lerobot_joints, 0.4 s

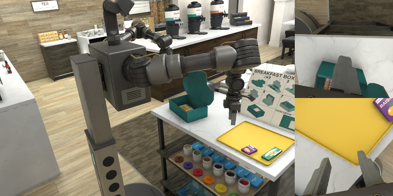R joints 103 41 -125 103 -62 3 5, 506 -332 112, 0 0 -100, -58 -82 0, 45. L joints 107 35 -117 112 -69 7 72, 490 257 171, 0 0 -100, 100 -6 0, 0. Torso joints 791. Base. Camera -284 -1033 719, 38 83 -41, 88 -46 -10
{"right_j1.pos": 102.7, "right_j2.pos": 41.1, "right_j3.pos": -125.3, "right_j4.pos": 103.5, "right_j5.pos": -61.6, "right_j6.pos": 3.5, "right_j7.pos": 5.4, "right_grip.pos": 41, "left_j1.pos": 106.6, "left_j2.pos": 34.7, "left_j3.pos": -116.9, "left_j4.pos": 111.5, "left_j5.pos": -69.1, "left_j6.pos": 6.6, "left_j7.pos": 71.6, "left_grip.pos": 0, "t1.pos": 790.8, "forward.pos": 0.0, "left.pos": 0.0, "turn_left.pos": 0.0}

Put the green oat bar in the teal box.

{"right_j1.pos": 100.6, "right_j2.pos": 48.8, "right_j3.pos": -124.9, "right_j4.pos": 91.0, "right_j5.pos": -63.0, "right_j6.pos": 6.3, "right_j7.pos": -31.7, "right_grip.pos": 41, "left_j1.pos": 106.4, "left_j2.pos": 34.7, "left_j3.pos": -116.9, "left_j4.pos": 111.5, "left_j5.pos": -69.0, "left_j6.pos": 6.5, "left_j7.pos": 71.6, "left_grip.pos": 2, "t1.pos": 792.0, "forward.pos": 0.0, "left.pos": 0.0, "turn_left.pos": 0.0}
